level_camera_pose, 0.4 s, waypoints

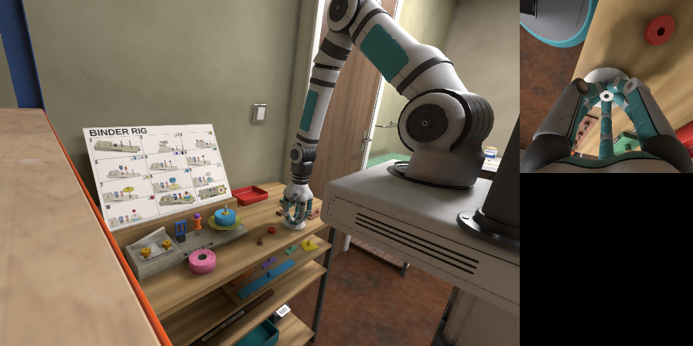R 160 431 785, 0 100 0, -27 0 96, 17, tips 0 -15 147, 15 -5 146, 11 14 147, -10 14 147, -15 -5 147. Base. Camera 458, 2 31 95, 100 -7 0
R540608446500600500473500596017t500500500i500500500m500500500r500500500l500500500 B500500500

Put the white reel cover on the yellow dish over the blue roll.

R533591444500600500464500593002t500512494i486505492m489486491r511486491l515505491
